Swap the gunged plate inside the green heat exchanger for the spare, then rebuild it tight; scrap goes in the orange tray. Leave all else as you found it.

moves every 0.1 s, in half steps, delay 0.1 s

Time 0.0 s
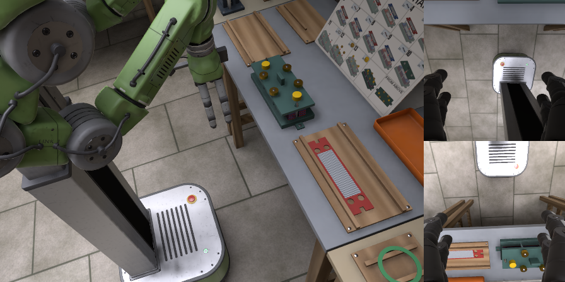C552 R479643393500600500474500596126t518426647i518574647m482574647r482426647e427608344 L464644463500600500526500403126t518574647i518426647m482426647r482574647e396608440

hold
R500508500t500506500i500494500m500494500r500506500 L514500498
R500520500t500512500i500489500m500489500r500511500e500506500 L540500498e537508514
R501520498t500511500i500489500m500489500r500511500 L561504486e554510519
R502512497t500509499i500491499m500491499r500509499e497502498 L569510470e558508517
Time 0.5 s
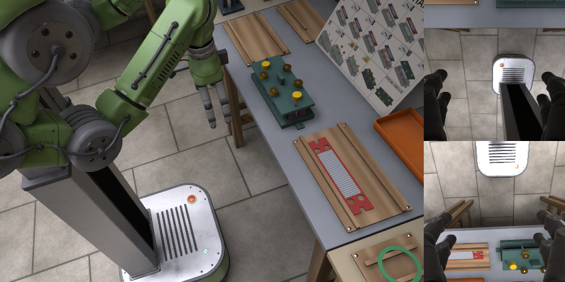C552 R479646393500600500474500596110t518437647i518563647m482563647r482437647e426609343 L471645462500600500526500403126t518574647i518426647m482426647r482574647e402609443

R505502496t500505500i500496500m500496500r500504500e498498499 L538524451500500503500e527510508
R505498496t500498500i500499500m500499500r500501500 L487540435501500506500
R504498495t500509502i500478501m500478501r500522501 L437562431502500507500
R502496494t500498500i500498500m500498500r500502500 L405578437503500510500
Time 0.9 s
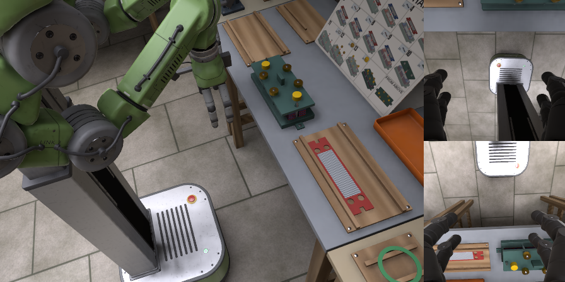C552 R481646393500600500474500596103t518440647i518559647m482559647r482441647e426609344 L474651452496600501526502404126t518574647i518426647m482426647r482574647e404610444

R505496494t500503500i500495500m500495500r500505500e502496501 L389604454501500511500e400542506
R508498493t500497499i500510499m500510499r500490499e502494501 L387626473501500511500e400550509
R509498495t500500499 L391642491500500510500
R511500496 L392650502500500510500
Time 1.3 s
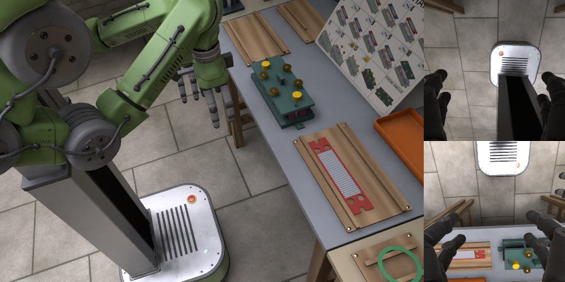C552 R482645391500600500474500596096t518442647i518554647m482554647r482446647e426608344 L451674444489599503526506404126t518574647i518426647m482426647r482574647e384619445

R511500496 L391652507501500511500
R509498495 L391652507501500511500
R508498493e502498501 L391650507503500510500e446514501
R509500492498502499500 L391648507501500508500e457516500
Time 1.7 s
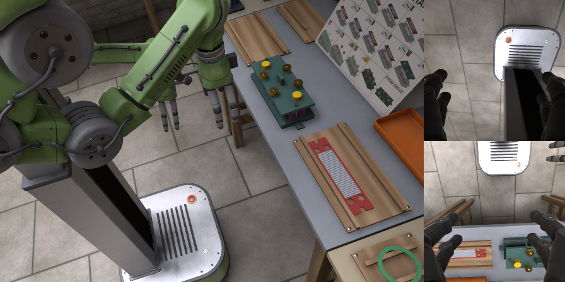C552 R484645390500600500474499596100t518442646i518558647m482558647r482442647e427608345 L428706445480598504525509404126t518574647i518426647m482426647r482574647e368623445

R509502492e509524507 L401638507502500507500e478506498
R509504495 L412630506502500507500
R511504496 L428612505
R508504493 L446596504500500503500
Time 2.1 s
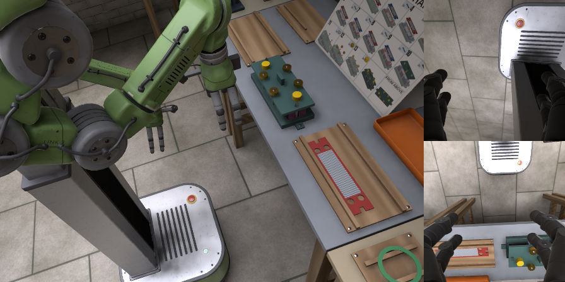C552 R486646389500600500474500597100t518442646i518558647m482558647r482442647e428611346 L409735447474597505525512404126t518574647i518426647m482426647r482574647e364626446

R506504495 L463578502500500503500
R504502495 L480560500
R502502497 L490542500
L496528499
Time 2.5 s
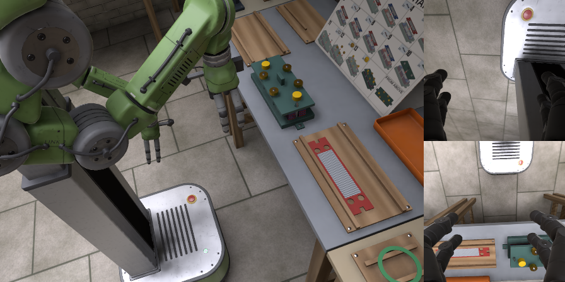C552 R487646388500600500474500597100t518442646i518558647m482558647r482442647e429611346 L402750447473596506524513404126t518574647i518426647m482426647r482574647e368631445

R503500500 L498514499
L500504500
hold
R498500499 L500500500
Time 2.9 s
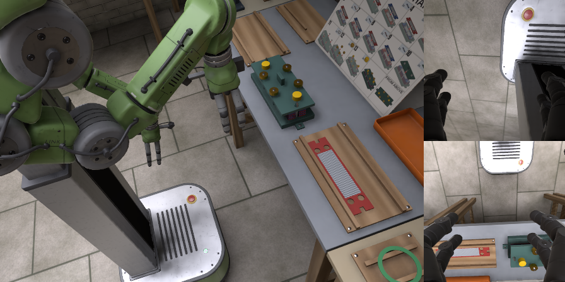C552 R487647388500600500474500597100t518442646i518558647m482558647r482442647e429611346 L401753447473596506524512404126t518574647i518426647m482426647r482574647e370633445

hold
B503502500
B512507501
B524514502
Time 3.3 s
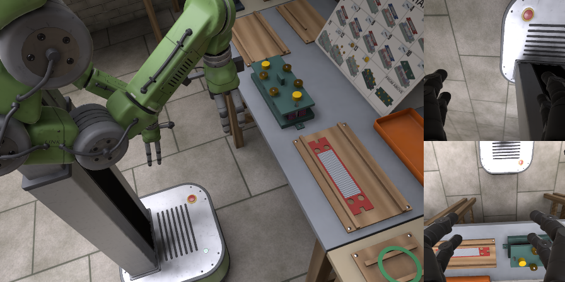C552 R487646388500600500474500597100t518442646i518558647m482558647r482442647e429612347 L402753448473596506525513404126t518574647i518426647m482426647r482574647e371633445

B535521503
B543527504
B550532505
B554534505
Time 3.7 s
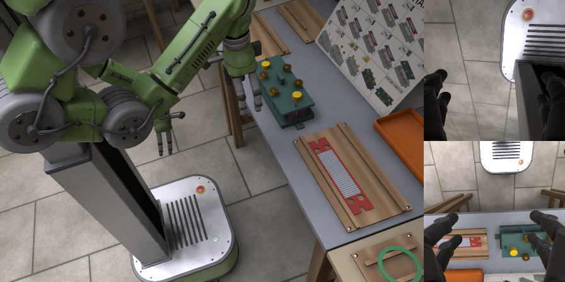C552 R500647402500600500473500596100t518442646i518558647m482558647r482442647e440612358 L414753460473596506525513404126t518574647i518426647m482426647r482574647e381633456

B554534505
B551532504
B547529504
B539524504
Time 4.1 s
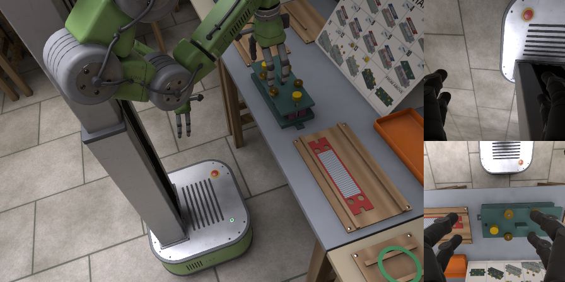C552 R518647424500600499472501596100t518442646i518558647m482558647r482442647e458611378 L431753480473596505527512404126t518574647i518426647m482426647r482574647e398633475

B530518503
B518511501
hold
hold
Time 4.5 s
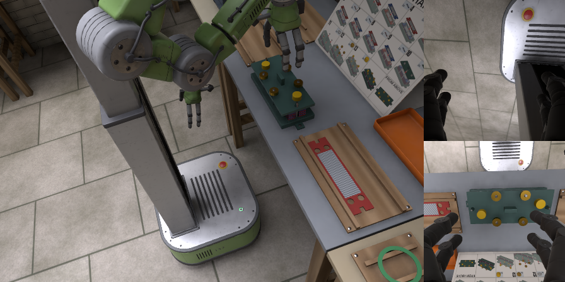C552 R527647434500600499472501596100t518442646i518558647m482558647r482442647e469611389 L439753490473596504527512405126t518574647i518426647m482426647r482574647e408632487

hold
hold
hold
hold
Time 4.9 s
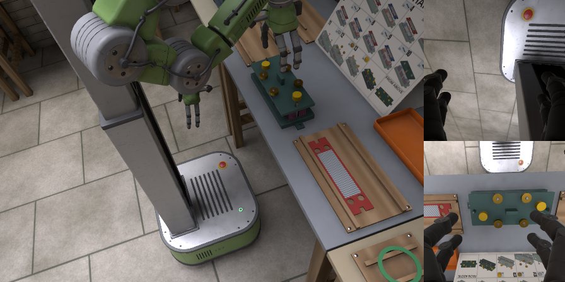C552 R525646432500600500472500596100t518442646i518558647m482558647r482442647e469611389 L438753489473596505527513405126t518574647i518426647m482426647r482574647e408633486

hold
hold
hold
R497500498500490500500t500504500
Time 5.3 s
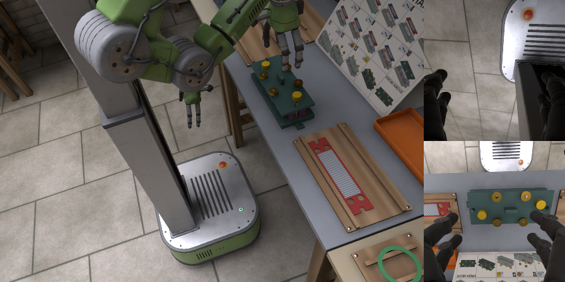C552 R526647433500600500472500596100t518442646i518558647m482558647r482442647e469611390 L439753490473596505527512405126t518574647i518426647m482426647r482574647e408633486

R497502498502476501500t500510500i500494500m500494500r500506500
R497504500502456501500t500514500i500489500m500489500r500511500
R494506501500436500500t500509500i500489500m500489500r500511500e495502496
R490508503498412499500t500505500i500489500m500489500r500511500
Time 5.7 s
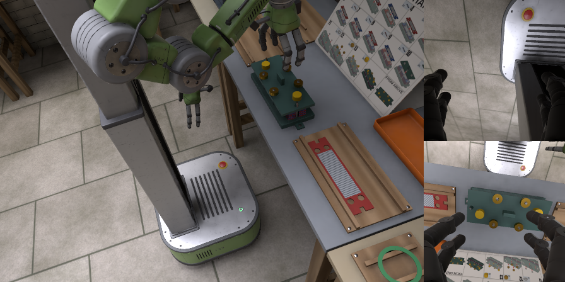C552 R526647433500600500450500587081t518454647i518551647m482551647r482449647e468611389 L439753489473596505527512405126t518574647i518426647m482426647r482574647e408633486

R489510501500398500500i500489500m500489500r500511500e492508494 Le498498499
R487510500500390500500t500503500i500488500m500488500r500512500e492508494
R487510500500388500500t500505500i500488500m500488500r500512500e493510492
R486512502500388500500t500508500i500488500m500488500r500512500e492506491
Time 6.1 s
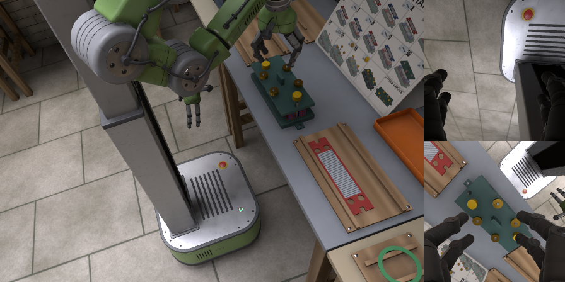C552 R523649433500600500405500530064t518457647i518537647m482537647r482463647e467612388 L439753489473596505527512405126t518574647i518426647m482426647r482574647e408633486

R486512502500388500500t500511500i500489500m500489500r500511500e492506491 Le498500499
R487510500500388500500t500512500i500494500m500494500r500506500e492504491
R487510500500388500500t500505500i500498499m500498499r500502499e492506491 Le500498500
R487512500500388500500t500511497i500482494m500482494r500518494e492502491
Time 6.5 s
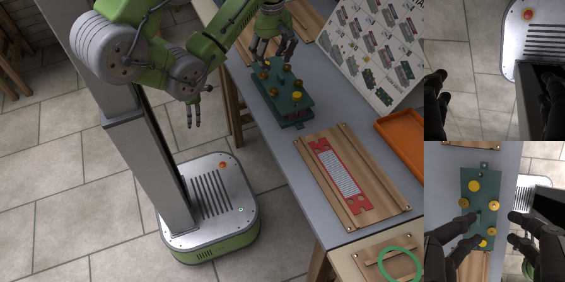C552 R520652434500600500413500452040t518470647i518526647m482526647r482474647e465613386 L439753489473596505527512405126t518574647i518426647m482426647r482574647e407633486

R487510500500392500500t500502500i500499500m500499500r500501500e493500492
R490508500500404500500t500506499i500493499m500493499r500507499e493500492
R493508499500420500500t500499501i500508502m500508502r500492502e496506495 Le500498500
R496506499500444500500t500500501i500505501m500505501r500495501e497502498
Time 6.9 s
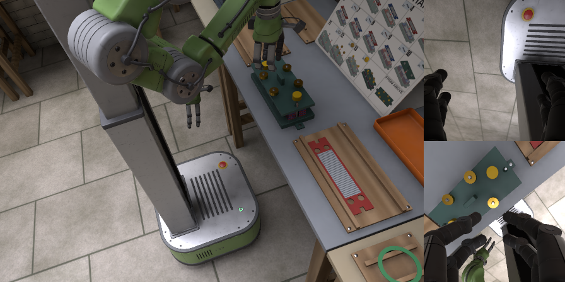C552 R518654434500600500474500403027t518476646i518520645m482520645r482480645e463614384 L439753489473596505527512405126t518574647i518426647m482426647r482574647e408633486

R497502500500466500500
R498500499500484500500
hold
hold
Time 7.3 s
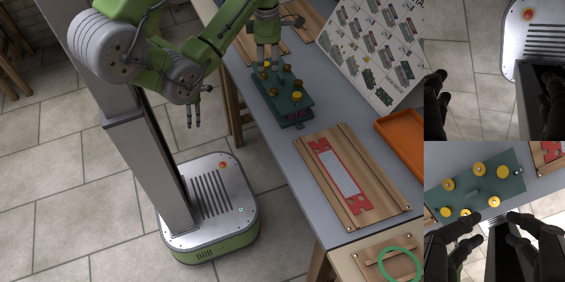C552 R517654434500600500490500401034t518475647i518524646m482524646r482476646e463614384 L439753489473596505527512405126t518574647i518426647m482426647r482574647e408632486

hold
R500504500 L500504500
R500518500e502520501 L500516500e500518500
R500534500e502538501 L500534500e497536500
R500548500e502550501 L500548500e497550500
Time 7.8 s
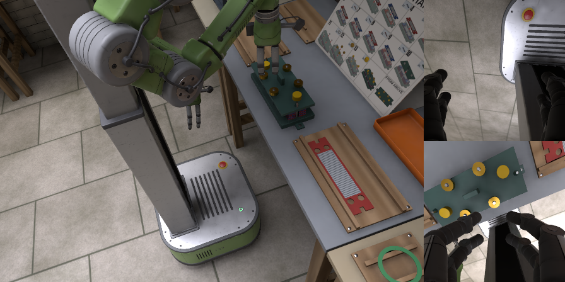C552 R517657434500600500490500401034t518475647i518525646m482525646r482475646e463615384 L439755489473596505527512405126t518574647i518426647m482426647r482574647e408634486

R500554500e500552500 L500554500e503552500
R500554500e500552500 L500552500e504550501
R500546500e500548500 L500546500e500546500
R500534500e502538501 L500534500e493540499
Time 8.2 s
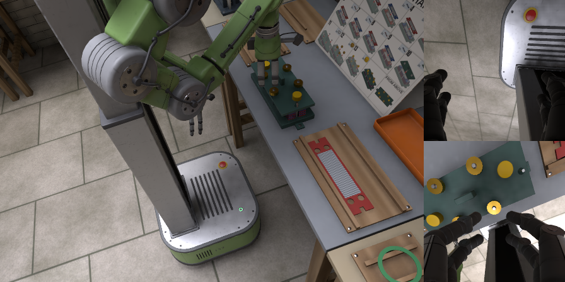C552 R517668434500600500490500401034t518475647i518525646m482525646r482475646e463626384 L439766489473596505527512405126t518574647i518426647m482426647r482574647e409644486

R500518500 L500518500e494522498
Le497506500
hold
hold
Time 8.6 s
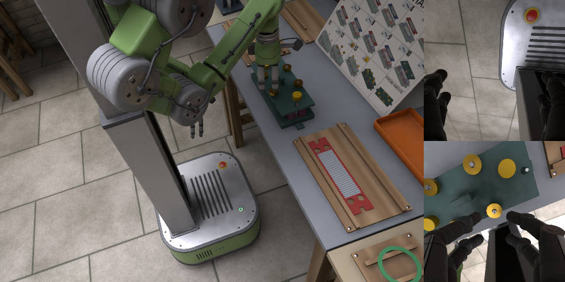C552 R517671434500600500489500401034t518475647i518525646m482525646r482475646e463631384 L439770489473596505527512405126t518574647i518426647m482426647r482574647e408649486

hold
R500514500
R498526499
R498536499
R497540500
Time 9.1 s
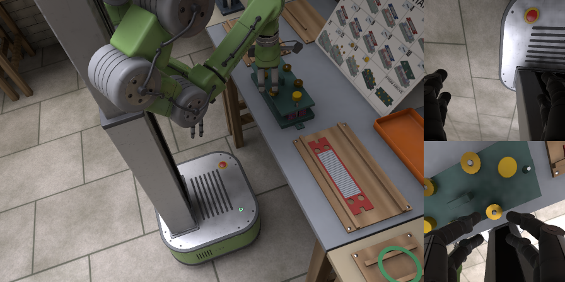C552 R517674434500600500489500401034t518475647i518525646m482525646r482475646e463633383 L439770489473596505527512405126t518574647i518426647m482426647r482574647e408649486

R500538500500500500500
R498532499
R498520499
hold
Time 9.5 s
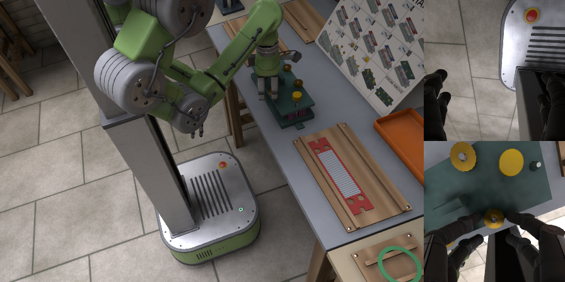C552 R517681434500600500489500401033t518475646i518525646m482525646r482475646e462637383 L439770489473596505527512405126t518574647i518426647m482426647r482574647e408649486

R498508499
hold
Ri500500501
R498504499
R498500499t500502500i500499501m500498500r500502500
Rt500505500i500496500m500496500r500504500
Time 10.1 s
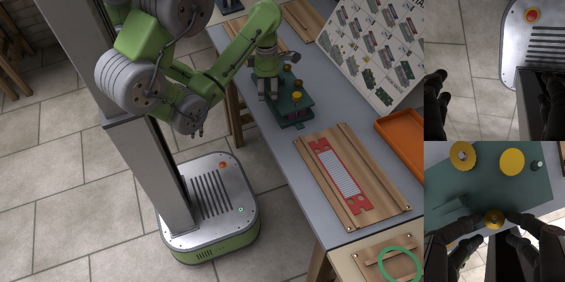C552 R517681434501600500489500401033t518475646i518525646m482525646r482475646e462637383 L439770489473596505527512405126t518574647i518426647m482426647r482574647e408650486

R500500500i500496500
Rt500505500i500495500m500496500r500504500
Rt500505500i500496500m500496500r500504500
Rt500500501i500496500m500496500r500504500
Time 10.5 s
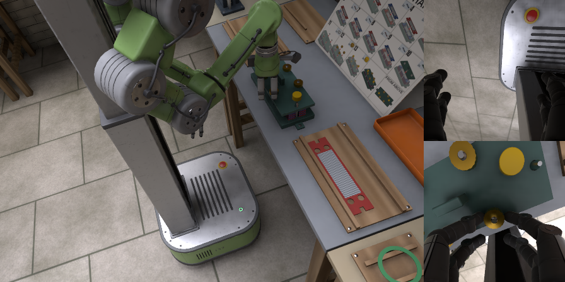C552 R517681434500600500490500401025t518480647i518521646m482521646r482479646e462637383 L439770489473596505527512405126t518574647i518426647m482426647r482574647e408649486

Rt500499500i500501500m500496500r500504500
Rm500496501r500504501
Rm500496500r500504500
Rm500495500r500505500
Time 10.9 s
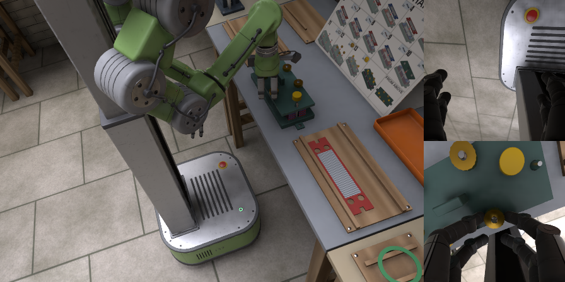C552 R517681434500600500490500401025t518480647i518521647m482516647r482484647e462637383 L439770489473596505527512405126t518574647i518426647m482426647r482574647e408649486

Rm500494500r500506500
hold
Rm500495500r500505500
Rm500494500r500506500
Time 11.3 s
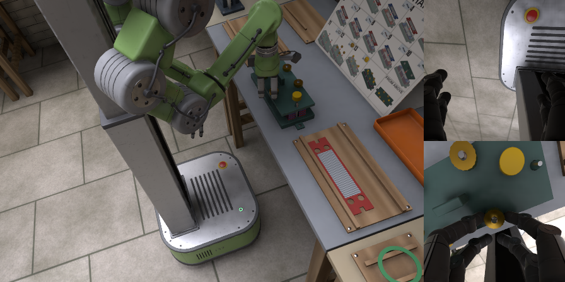C552 R517681434500600500490500401025t518480647i518521646m482510647r482490647e462637383 L439770490473596505527512405126t518574647i518426647m482426647r482574647e408649486

Rt500501500i500499500m500499500r500501500
Rt500516493i500477491m500479488r500521488
Rt500531484i500458476m500462470r500538470
Rt500539475i500449462m500454456r500546456
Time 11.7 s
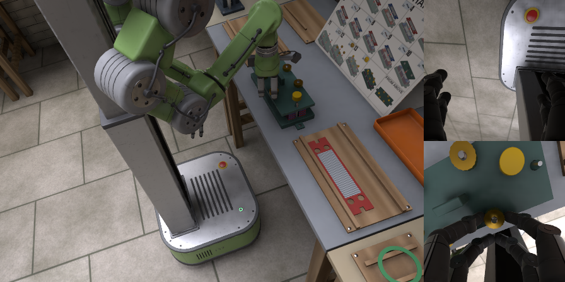C552 R517681434500600500490500401022t518481646i518519646m482506646r482494646e462637383 L439770489473596505527512405126t518574647i518426647m482426647r482574647e408649486

Ri500451463m500455458r500545458
Ri500451463
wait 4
R501498498
hold
hold
R501498493500476500500
R500498490500452500500
